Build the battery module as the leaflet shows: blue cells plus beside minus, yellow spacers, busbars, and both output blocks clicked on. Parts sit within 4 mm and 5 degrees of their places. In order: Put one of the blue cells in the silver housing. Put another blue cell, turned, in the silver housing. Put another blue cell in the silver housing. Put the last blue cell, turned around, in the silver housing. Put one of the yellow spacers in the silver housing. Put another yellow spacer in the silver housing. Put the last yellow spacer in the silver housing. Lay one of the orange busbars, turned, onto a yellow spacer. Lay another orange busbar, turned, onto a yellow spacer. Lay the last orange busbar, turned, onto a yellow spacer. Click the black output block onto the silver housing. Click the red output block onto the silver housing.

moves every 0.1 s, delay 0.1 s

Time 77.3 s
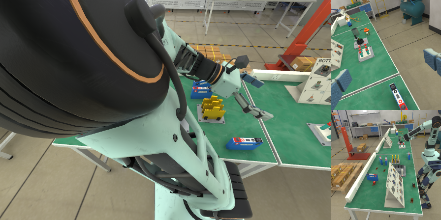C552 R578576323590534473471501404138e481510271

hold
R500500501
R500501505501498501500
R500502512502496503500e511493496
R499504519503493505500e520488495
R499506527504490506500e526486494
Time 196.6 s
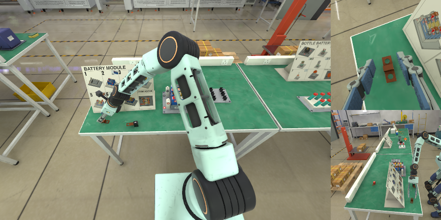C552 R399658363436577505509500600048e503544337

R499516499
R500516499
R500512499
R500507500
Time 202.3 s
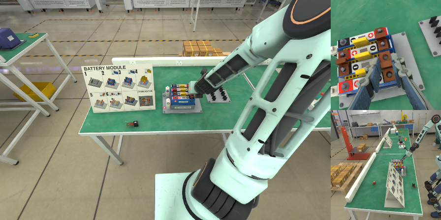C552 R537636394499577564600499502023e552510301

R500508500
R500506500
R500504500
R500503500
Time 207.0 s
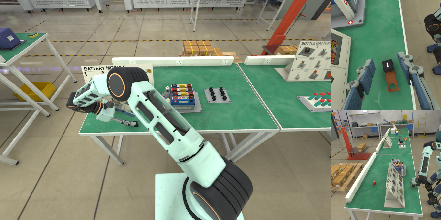C552 R446654356570571513518501402050e468559324

R500500501
hold
R500501501
R501503500
R502507501
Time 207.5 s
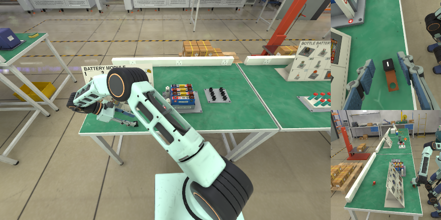C552 R446654357569571514518501402050e469559324

R503512501499501500500
R504516502
R504518502
R504515501
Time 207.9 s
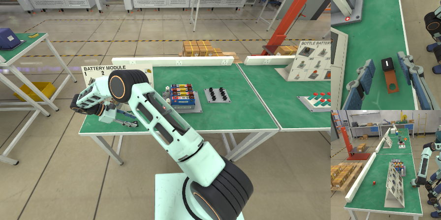C552 R447659357570571512517500402050e468562325

R503511500
R502506501
hold
R500500500
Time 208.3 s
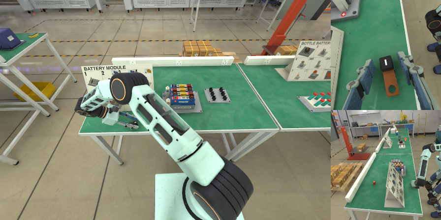C552 R448664357570571512517500402050e468564326

R499500499500500500463
hold
hold
hold
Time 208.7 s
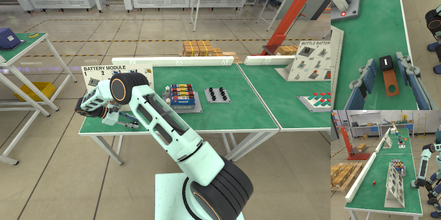C552 R448664357570571512517500402030e468564326

hold
hold
hold
hold
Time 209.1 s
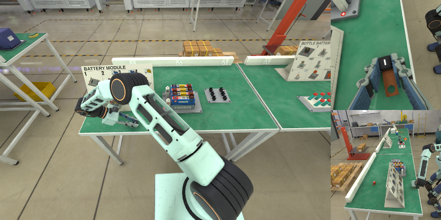C552 R448664357570571512517500402023e468564326

R501496500
R501490501500499500500e504494502
R502484503500497500500
R504482505500494500500
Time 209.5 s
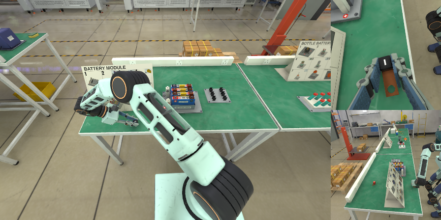C552 R449660358569571514520500402023e470561326

R507483508500489500500
R509485511500486499500
R510488513500484499500
R511490514500482500500
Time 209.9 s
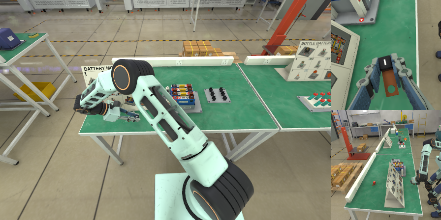C552 R452654362566571525536500407023e473554325

R512490515500481500500
R511491515500481500500
R511491514499482500500
R511491514500482499500
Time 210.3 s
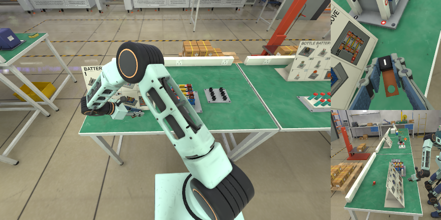C552 R457651368556571543561500421023e480543324

R511491514500482500500
R511491514500482500500
R511490514500482500500e524479497
R511491515500481500500
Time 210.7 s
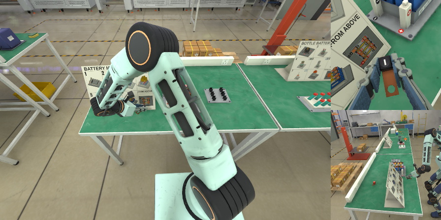C552 R462646375540571558582500443023e491531322

R511491515500481500500
R511491515500482500500
R511490514500482500500
R511491514500482500500
